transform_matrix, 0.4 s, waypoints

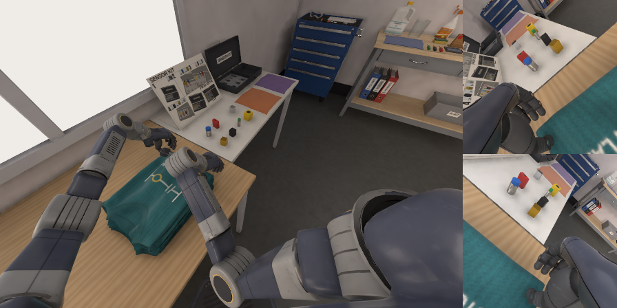R 507 -61 888, 1 -1 -100, 70 -72 1, 31, tips 15 24 125, 21 69 125, 4 70 125, -13 70 122, -28 72 109. L 686 81 887, 0 -1 -100, -54 84 -1, 31, tips 15 -23 125, 21 -69 125, 4 -69 125, -12 -70 122, -28 -72 109. Base. Camera 108 -24 1455, 62 -21 -76, -32 -95 0
right matrix: 0.716 0.698 0.007 0.507 0.698 -0.716 -0.009 -0.061 -0.001 0.011 -1.000 0.888; gripper: 0.031; thumb: 0.015 0.024 0.125; index: 0.021 0.069 0.125; middle: 0.004 0.070 0.125; ring: -0.013 0.070 0.122; little: -0.028 0.072 0.109
left matrix: -0.845 -0.535 0.004 0.686 -0.535 0.845 -0.009 0.081 0.002 -0.010 -1.000 0.887; gripper: 0.031; thumb: 0.015 -0.023 0.125; index: 0.021 -0.069 0.125; middle: 0.004 -0.069 0.125; ring: -0.012 -0.070 0.122; little: -0.028 -0.072 0.109
base: 0.000 0.000 0.000

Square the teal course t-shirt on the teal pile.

right matrix: 0.716 0.698 0.026 0.517 0.698 -0.715 -0.034 -0.078 -0.005 0.042 -0.999 0.889; index: 0.021 0.070 0.125; middle: 0.004 0.070 0.126; ring: -0.013 0.071 0.122
left matrix: -0.845 -0.535 0.020 0.699 -0.535 0.844 -0.032 0.066 0.000 -0.038 -0.999 0.889; gripper: 0.032; thumb: 0.016 -0.023 0.124; index: 0.021 -0.070 0.125; middle: 0.004 -0.070 0.125; ring: -0.012 -0.071 0.122
